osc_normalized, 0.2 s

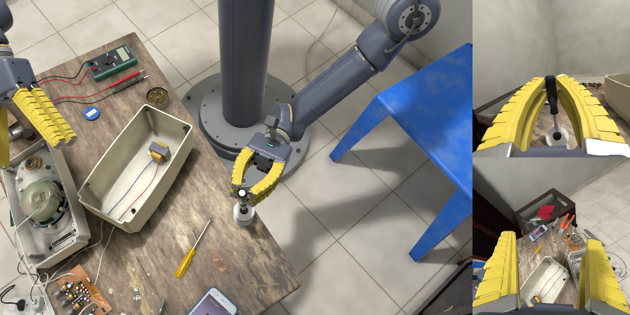R 606 -261 346, 74 45 -50, 28 -88 -38, 110. L 534 75 151, 93 -31 23, -31 -95 -3, 17. Camera 844 107 946, -44 -7 -89, -16 99 1

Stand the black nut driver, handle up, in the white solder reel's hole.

[0.000, 0.000, 0.000, 0.000, 0.000, 0.000, -1.00, -0.003, 0.006, -0.050, 0.000, 0.000, 0.000, 0.80]
